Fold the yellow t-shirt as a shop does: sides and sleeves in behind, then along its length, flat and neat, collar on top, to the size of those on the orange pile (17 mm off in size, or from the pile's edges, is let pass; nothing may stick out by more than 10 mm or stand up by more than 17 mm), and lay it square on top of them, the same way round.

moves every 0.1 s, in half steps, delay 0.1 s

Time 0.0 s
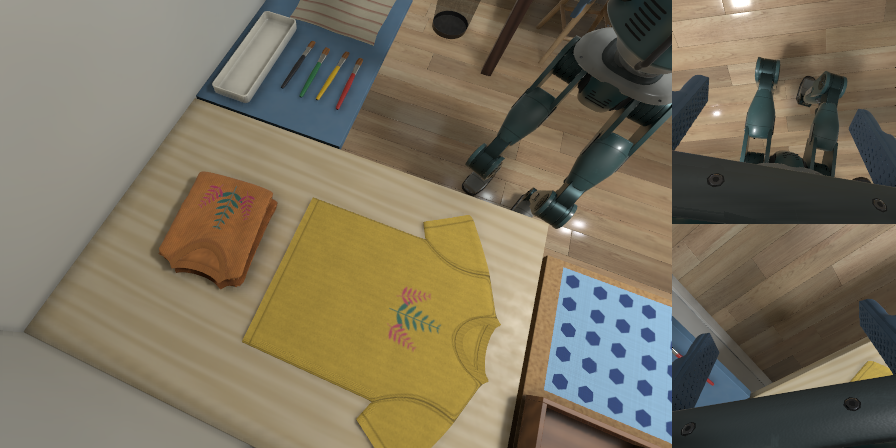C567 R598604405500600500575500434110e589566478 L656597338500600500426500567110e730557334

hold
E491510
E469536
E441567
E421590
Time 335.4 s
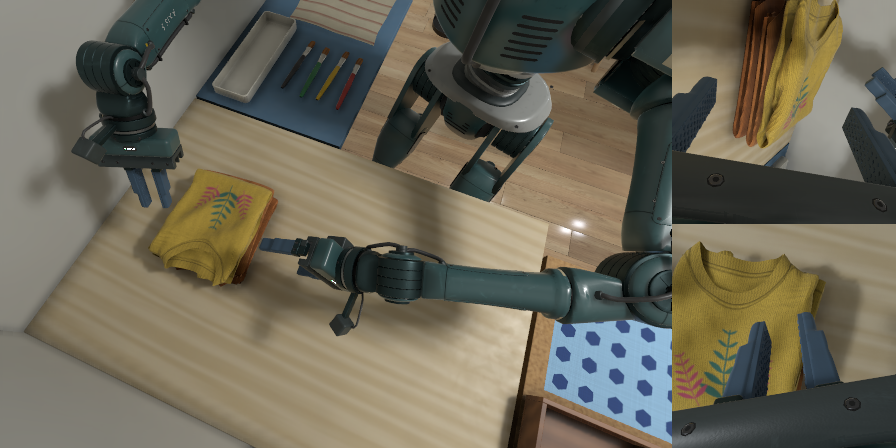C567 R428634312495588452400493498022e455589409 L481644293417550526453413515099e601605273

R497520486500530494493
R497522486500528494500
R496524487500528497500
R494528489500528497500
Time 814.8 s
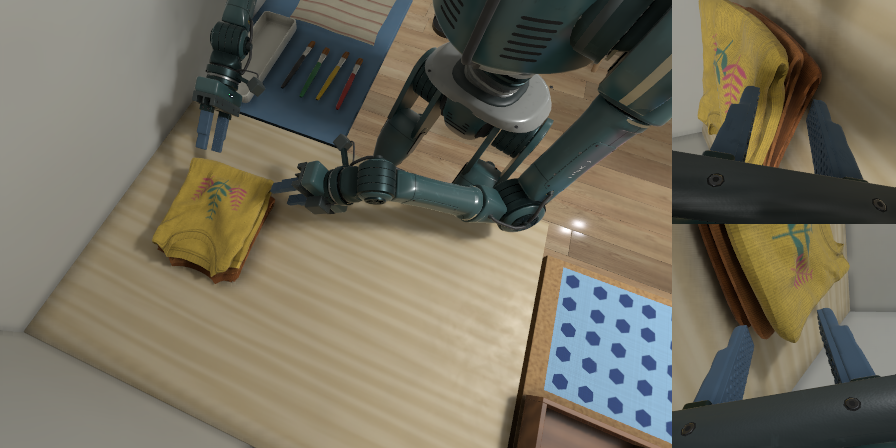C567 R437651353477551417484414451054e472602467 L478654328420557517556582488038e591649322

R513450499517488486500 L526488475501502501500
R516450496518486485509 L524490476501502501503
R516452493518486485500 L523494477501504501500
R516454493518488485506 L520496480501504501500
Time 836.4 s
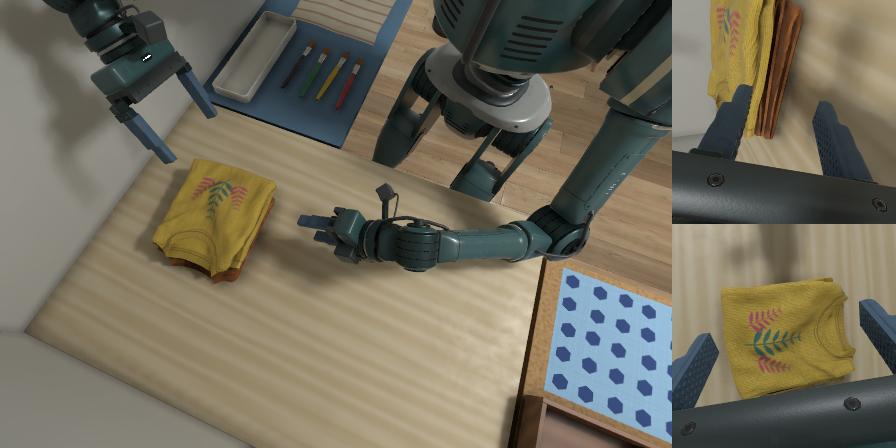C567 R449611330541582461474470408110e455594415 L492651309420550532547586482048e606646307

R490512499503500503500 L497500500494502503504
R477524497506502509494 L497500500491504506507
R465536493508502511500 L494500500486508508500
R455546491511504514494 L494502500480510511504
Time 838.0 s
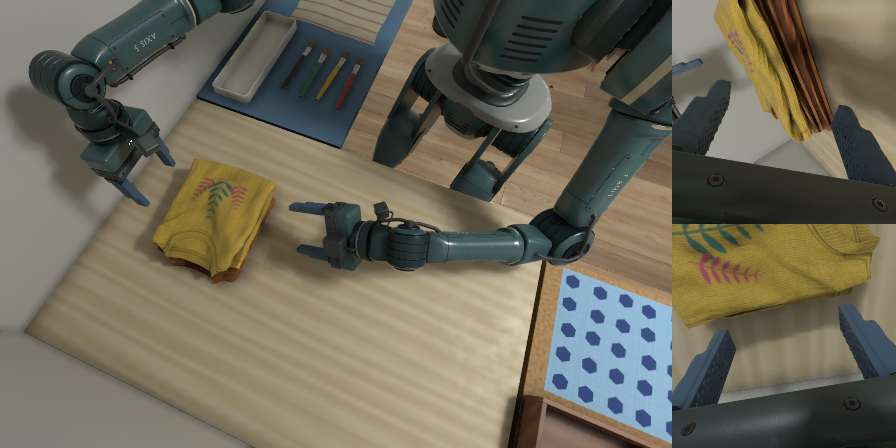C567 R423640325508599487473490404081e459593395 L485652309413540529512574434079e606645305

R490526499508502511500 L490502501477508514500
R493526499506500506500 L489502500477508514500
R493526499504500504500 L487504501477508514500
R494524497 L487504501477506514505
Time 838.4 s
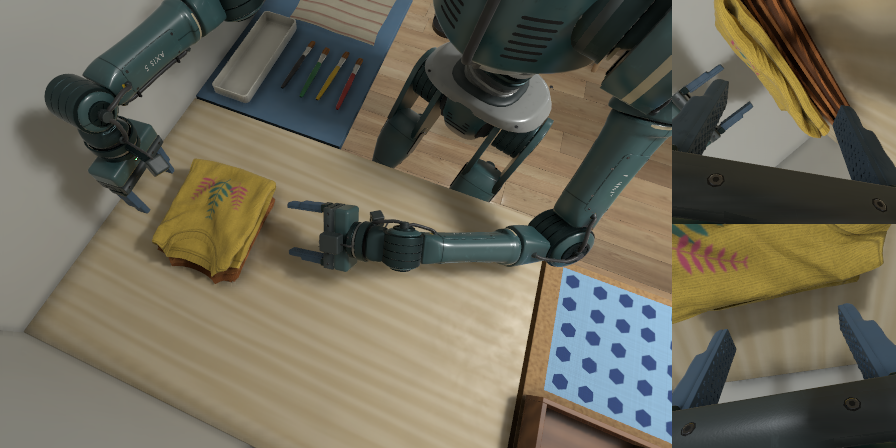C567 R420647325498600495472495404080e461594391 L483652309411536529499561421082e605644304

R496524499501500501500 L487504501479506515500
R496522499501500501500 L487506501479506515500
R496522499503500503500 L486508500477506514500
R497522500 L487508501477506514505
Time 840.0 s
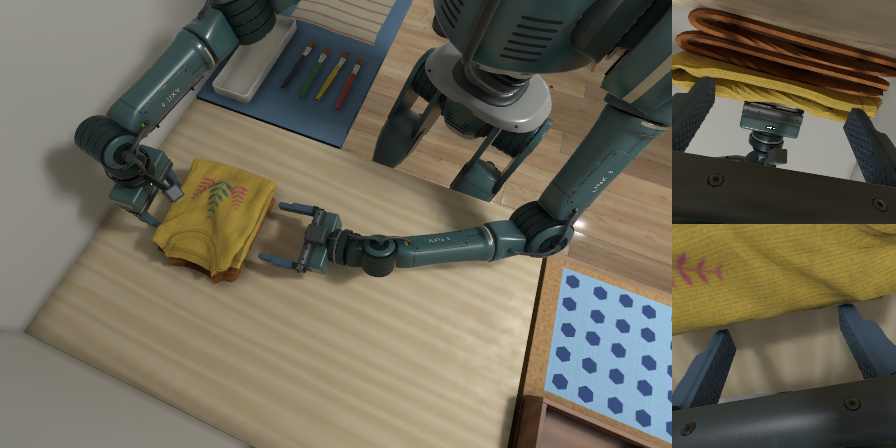C567 R417661324493600502473500404080e466597383 L472658310405517528472501404100e598646309

R500500500
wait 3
L499500499
L497500500
R503500500 L494500500
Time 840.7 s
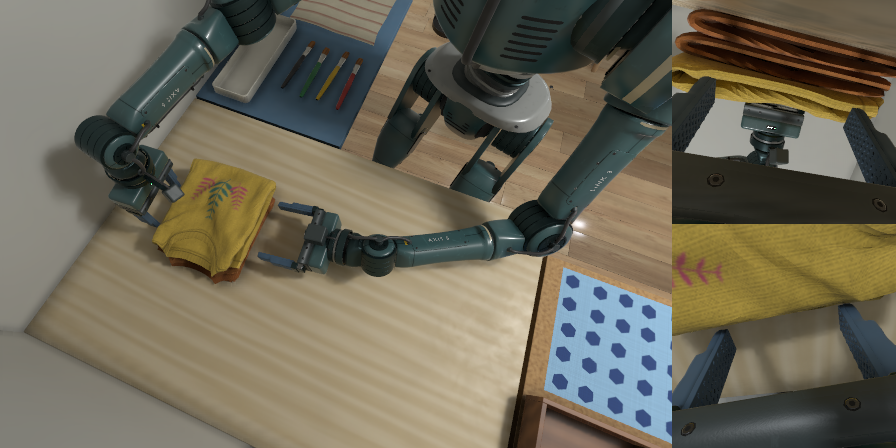C567 R417661324493600502473500404080e465597383 L472658310405517527472500404100e598646309

R504500499 L492500503
R504500499 L490500504
R504500499 L489500503
R506500500 L489500503
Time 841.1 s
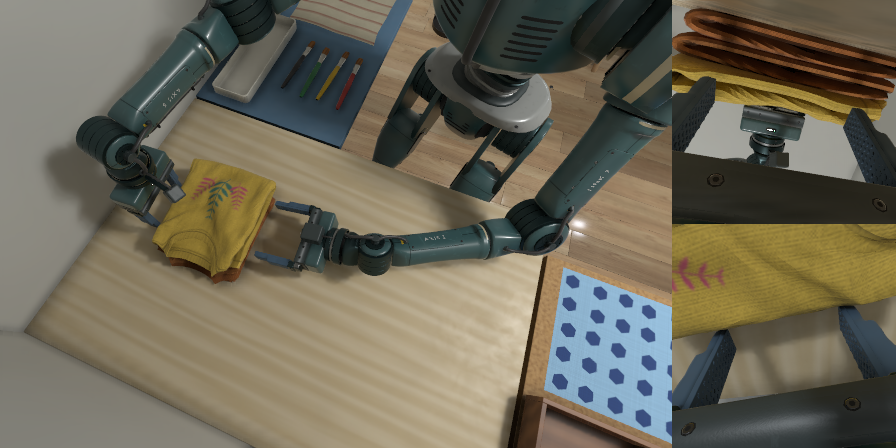C567 R418660324493600502473500404080e465597384 L470658311405517527472500404100e596646309

R506502500 L489498503
R504502499501502501497 L489500503
R506500497 L489500503
R506500497500500500490 L489500503
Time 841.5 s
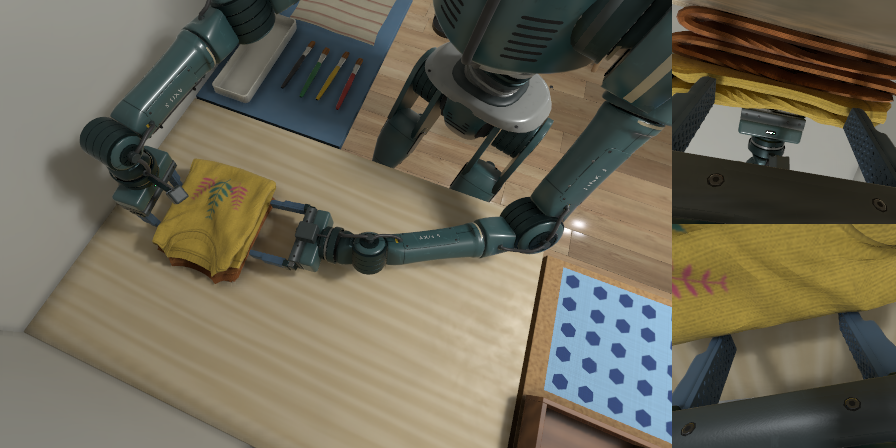C567 R419661324493600502472500404080e465598385 L468658312405517527472500404100e594645310

R504500499 L490500504
R504500499500500500510 L492500503499500499500
R504500499 L494500500
L494500500
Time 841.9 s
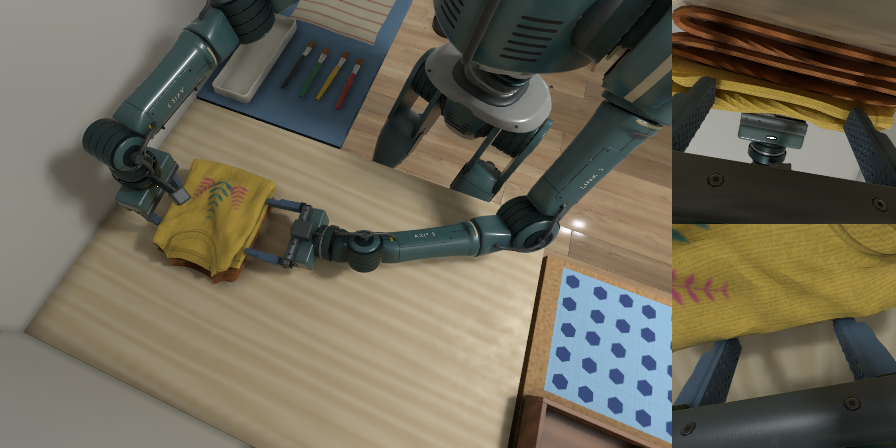C567 R420661323493600502472500404076e465598385 L466658312405518527472500404100e592644310

hold
hold
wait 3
R503500500 L497500500
L496500501501498501500
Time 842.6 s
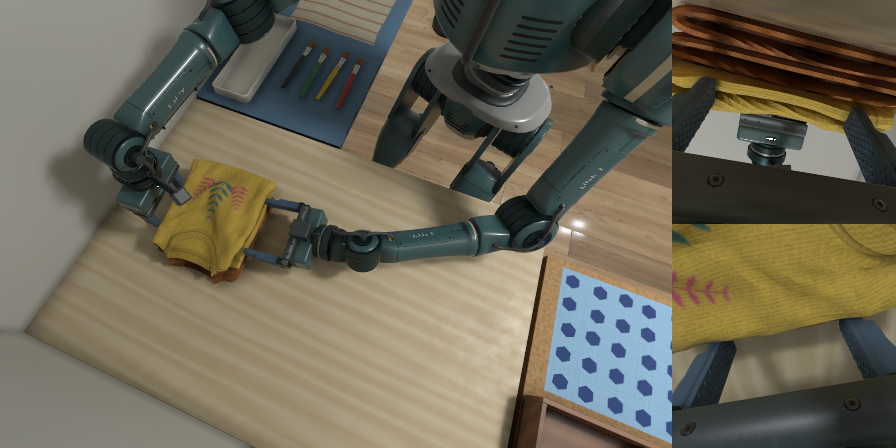C567 R420661323493600502472500404080e465598385 L465658312405518527472500404100e591644310

R501500501500500497500 L494498503500496503500
R500500500 L494500503
R501500499 L493498501500498500500
R503500497 L494498500500498500500
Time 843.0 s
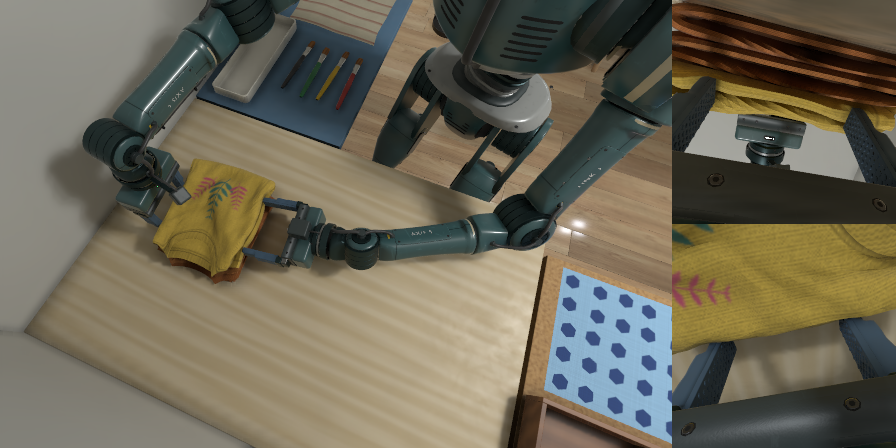C567 R421661324494600502472500404080e465598385 L464658313405517526474500403100e590644311

L496500501500498500500
L499500501500498500500
L499500501500498500500
hold
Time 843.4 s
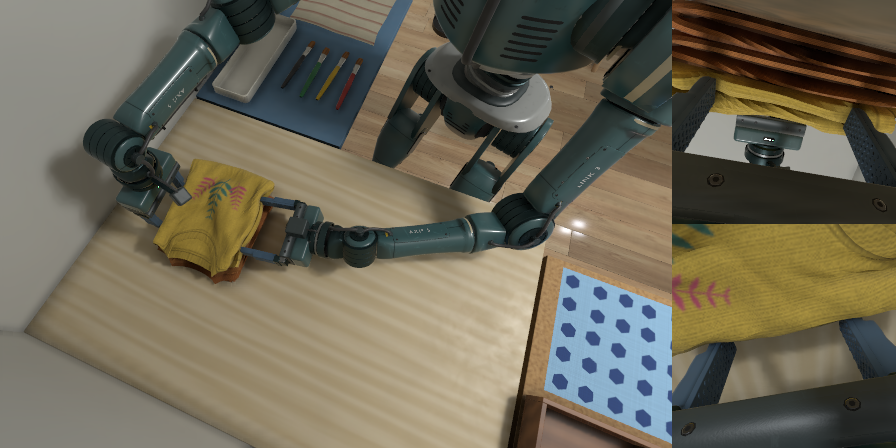C567 R421661323494600502472500404080e465598385 L463658313404517524475500403100e590644312

hold
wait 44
L506502497
L514502494
L520500494501502499500
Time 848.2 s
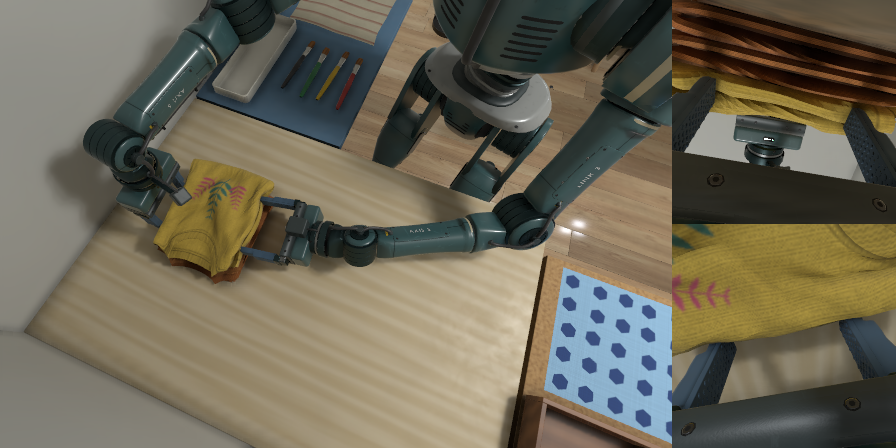C567 R421661323494600502472500404080e465598385 L463658313404517524476500403100e590644312

L520500497501504499493
L517500506
L514500511500502500488
L511500517
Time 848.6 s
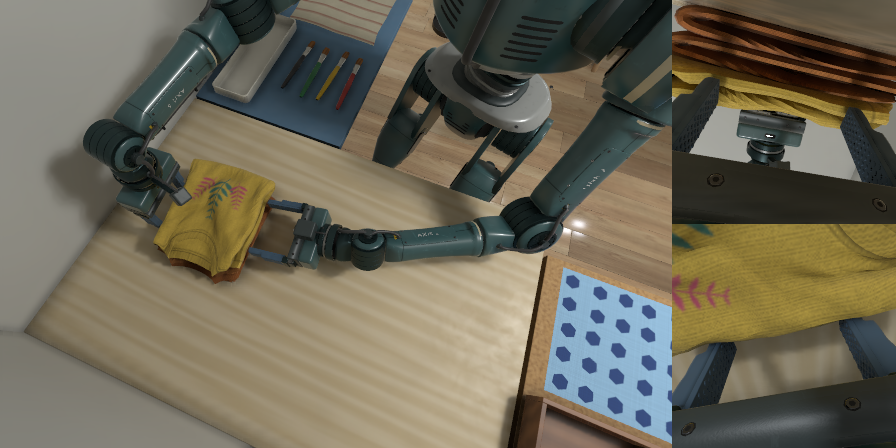C567 R421661323494600502472500404080e465598385 L467658313405517526474500403093e594645310

L510502518500502500493
L510500521
L510500524500502500496
L508500525
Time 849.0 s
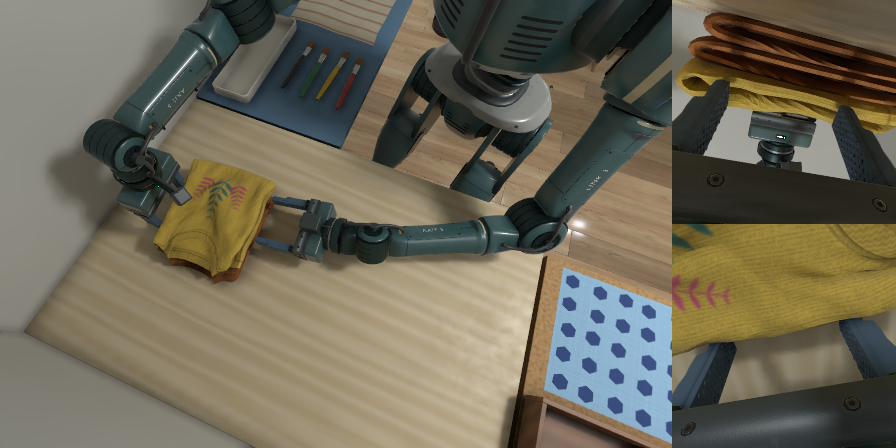C567 R421661323494600502472500404080e465598385 L470658316405517527473500404081e596646310

L506500525
L503498520
L501500513
L500500508
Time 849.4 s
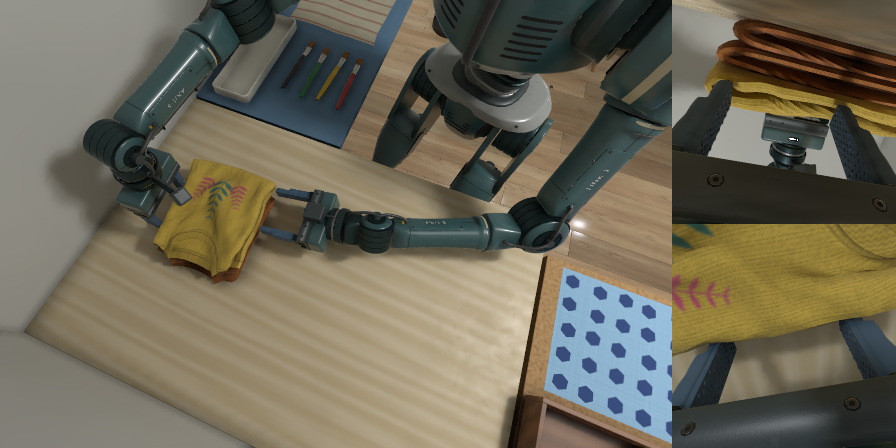C567 R421661323494600502472500404080e465598385 L471658321405517527472500404077e598647311

hold
hold
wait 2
L497500500
L494500500
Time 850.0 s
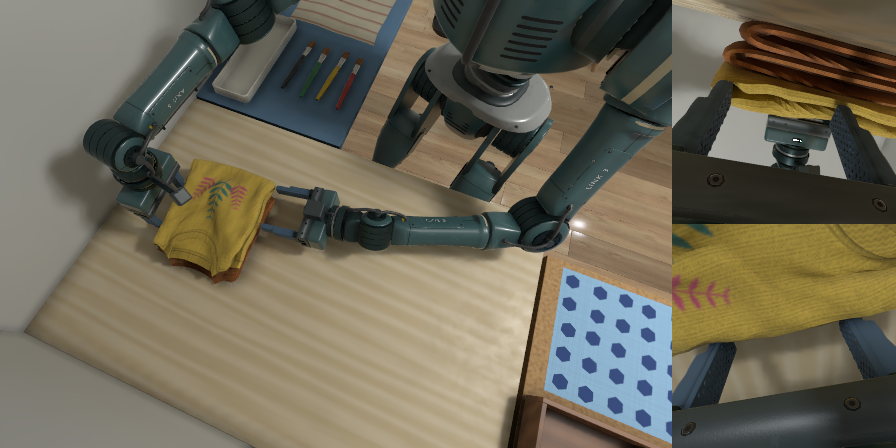C567 R421661323494600502472500404080e465598385 L471658323405517527472500404077e598647311

L493500501
L492500503
L492500503
L492500503
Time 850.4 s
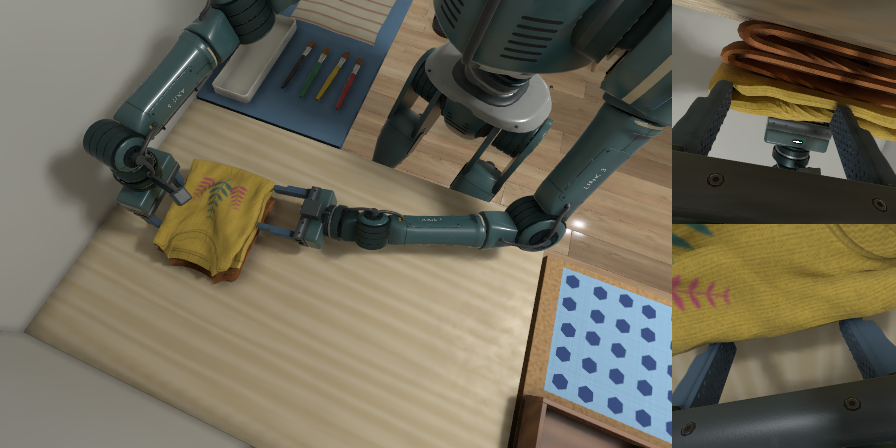C567 R421661323494600502472500404080e465598385 L469658323405517527472500404077e597647312

L492500503
L490500501
L490500501
L492500503499500501497
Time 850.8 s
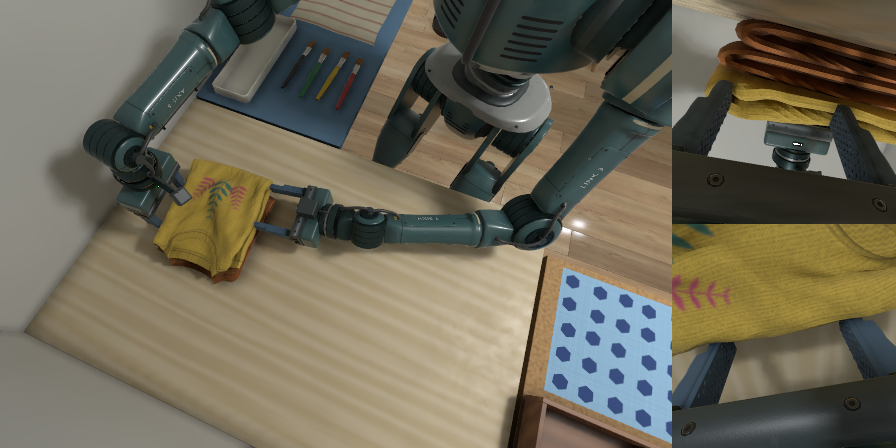C567 R421661323494600502472500404080e465598385 L467658323405517527472500404077e595646312

L494500503
L496500501
L496500499
L497500500
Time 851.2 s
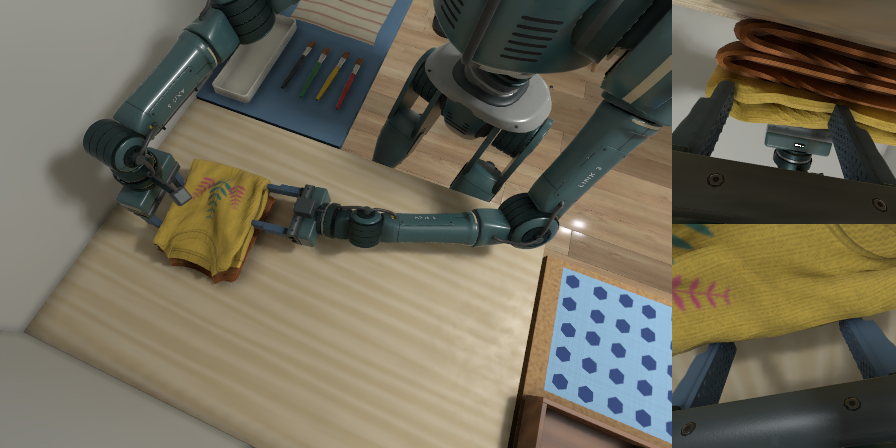C567 R421661323494600502472500404080e465598385 L466658324405517527472500404074e593646313

hold
hold
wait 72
R490492504
R480484508497500500497
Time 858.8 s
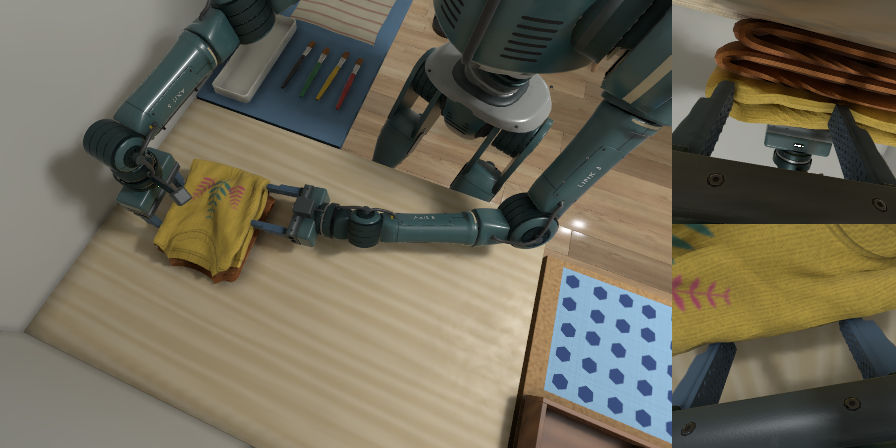C567 R421661323494600502472500404080e465598385 L466658324405517527472500404074e593646313

R482470513489500500500
R491460517480500503497
R506452523475500503500
R517450526473500501497e471510602
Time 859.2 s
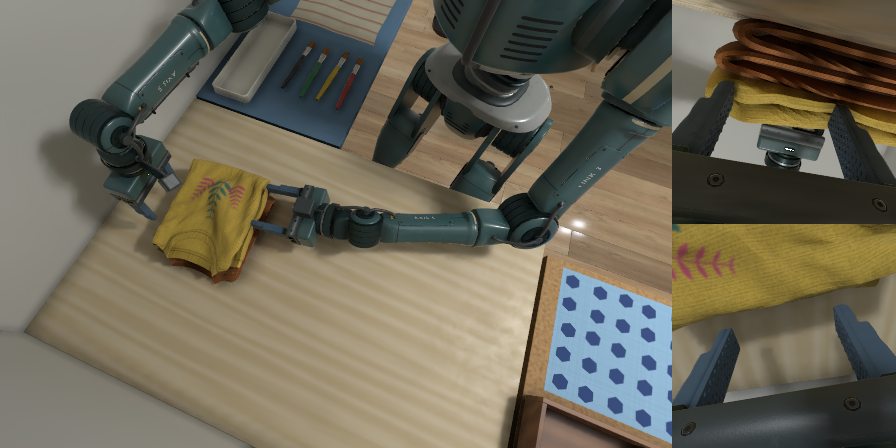C567 R418655326493600495472493404074e461597393 L466658324405517527472500404074e593646313

R522454528473500501500
R525464531473498501497
R525478531473498501500
R527490530475500503500
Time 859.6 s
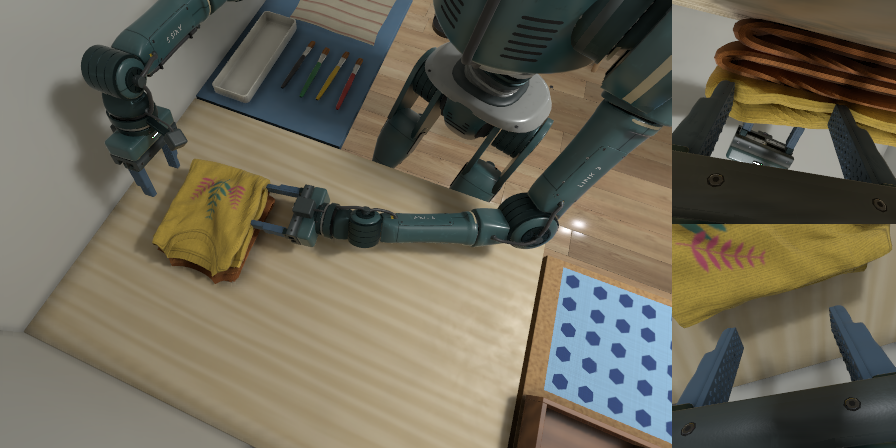C567 R422645332491596475473473408068e456599415 L466658324405517527472500404074e593646313

R528498531475500506500
R528502534473500507495
R530504538475500506500
R532504538476500507500
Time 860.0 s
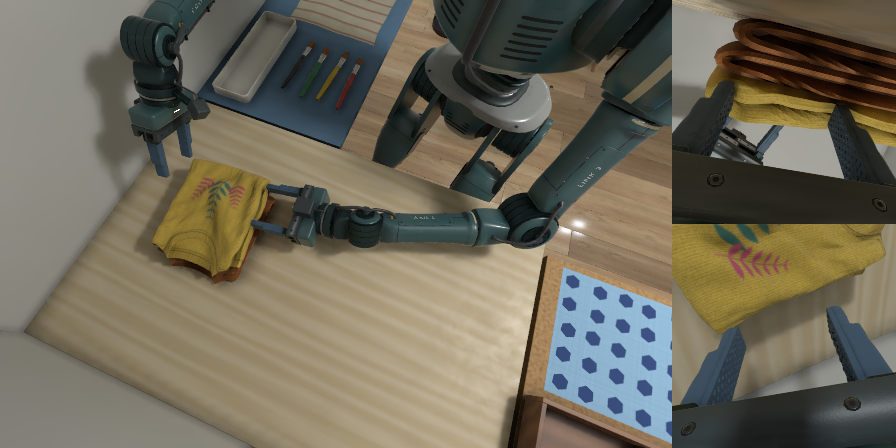C567 R427644339487589457474455415063e457600434 L466658324405517527472500404074e593646313

R532506538475500508500
R531506537473500507495
R528508534475500506500
R527510530476500507500
